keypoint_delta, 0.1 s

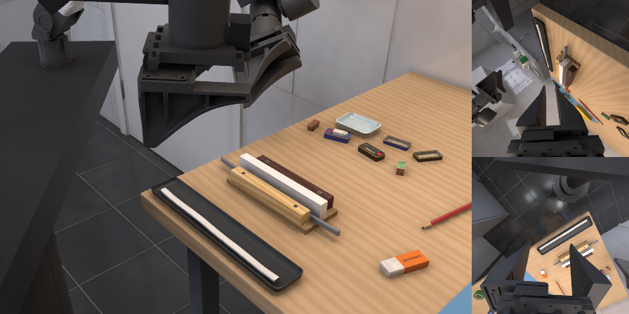R -85 253 481, -6 100 4, -2 -4 100, 75. L 14 366 765, -1 42 -91, 49 79 37, 19. Camera 474, 0 53 85, 100 0 0

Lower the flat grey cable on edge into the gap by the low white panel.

done
